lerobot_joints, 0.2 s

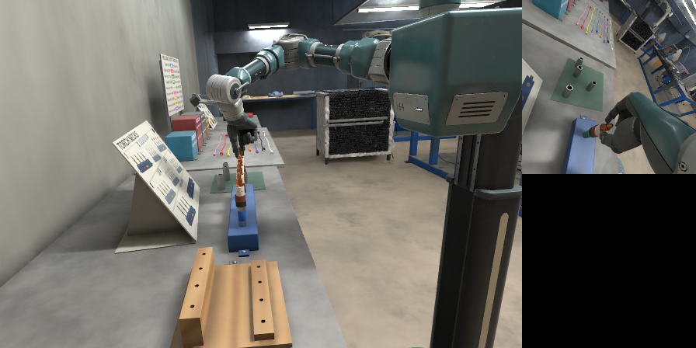R joints 107 50 -120 104 -93 107 -17, 470 -301 963, -1 0 -100, -40 -92 0, 8, tips 15 30 124, 16 64 126, 7 42 72, -10 41 65, -22 39 59. Torso joints 702. Base. Camera 471 667 1180, -6 -96 -29, -100 8 -5
{"j1.pos": 106.9, "j2.pos": 50.3, "j3.pos": -119.8, "j4.pos": 103.7, "j5.pos": -93.4, "j6.pos": 107.0, "j7.pos": -16.7, "grip.pos": 8, "thumb_x.pos": 14.9, "thumb_y.pos": 30.3, "thumb_z.pos": 124.0, "index_x.pos": 15.6, "index_y.pos": 63.7, "index_z.pos": 125.6, "middle_x.pos": 6.8, "middle_y.pos": 41.9, "middle_z.pos": 72.1, "ring_x.pos": -10.0, "ring_y.pos": 40.8, "ring_z.pos": 65.2, "little_x.pos": -21.7, "little_y.pos": 39.3, "little_z.pos": 59.4, "t1.pos": 701.6, "forward.pos": 0.0, "left.pos": 0.0, "turn_left.pos": 0.0}

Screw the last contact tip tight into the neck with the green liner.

{"j1.pos": 109.7, "j2.pos": 55.5, "j3.pos": -122.1, "j4.pos": 115.1, "j5.pos": -108.7, "j6.pos": 100.9, "j7.pos": -36.9, "grip.pos": 8, "thumb_x.pos": 14.8, "thumb_y.pos": 30.3, "thumb_z.pos": 124.0, "index_x.pos": 15.6, "index_y.pos": 63.1, "index_z.pos": 125.3, "middle_x.pos": 5.8, "middle_y.pos": 42.8, "middle_z.pos": 72.9, "ring_x.pos": -10.0, "ring_y.pos": 39.8, "ring_z.pos": 65.7, "little_x.pos": -21.3, "little_y.pos": 39.3, "little_z.pos": 59.1, "t1.pos": 701.6, "forward.pos": 0.1, "left.pos": 0.0, "turn_left.pos": 0.0}
